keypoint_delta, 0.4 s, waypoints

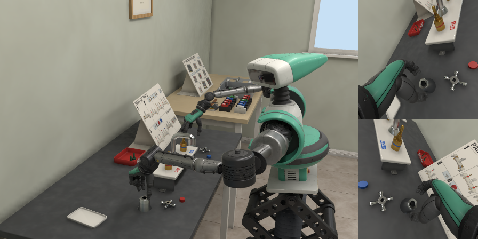R 84 740 1896, 0 100 0, -89 0 -45, 60, tips 14 9 124, 24 84 125, 6 84 125, -10 40 66, -21 39 59. L -115 740 1289, 0 100 0, 45 0 -89, 59, tips 15 -10 124, 24 -84 125, 6 -84 125, -10 -40 66, -22 -39 60. Base. Camera 812, 1 33 94, 100 -2 0

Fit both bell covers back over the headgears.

R503535500495500499503500503t500500500m500500500r500500500l500500500 L502534499497500505501500497t500500500i500500500r500500499l501499499 B500500500
